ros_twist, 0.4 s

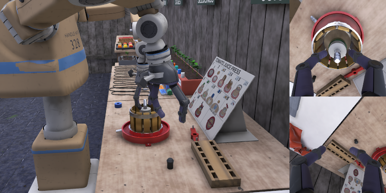R 375 -321 256, 21 2 -98, -59 80 -11, 56, tips 0 -37 146, 0 36 146. L 339 103 138, 0 0 -100, 70 72 0, 50, tips 0 34 146, 0 -33 146. Base. Camera 252 -998 533, 7 95 -31, 100 -9 -2

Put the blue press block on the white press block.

right_twist: {linear: {x: 0.000, y: 0.000, z: 0.000}, angular: {x: 0.00, y: 0.00, z: 0.00}}
right_gripper: {position: 0.057}
right_thumb: {thumb_x: 0.000, thumb_y: 0.000, thumb_z: 0.000}
right_index: {index_x: 0.000, index_y: 0.000, index_z: 0.000}
left_twist: {linear: {x: -0.034, y: 0.101, z: 0.067}, angular: {x: 0.00, y: -0.01, z: 0.34}}
left_gripper: {position: 0.052}
left_thumb: {thumb_x: 0.000, thumb_y: 0.000, thumb_z: 0.000}
left_index: {index_x: 0.000, index_y: 0.000, index_z: 0.000}
cmd_vel: {linear: {x: 0.000, y: 0.000}, angular: {z: 0.000}}
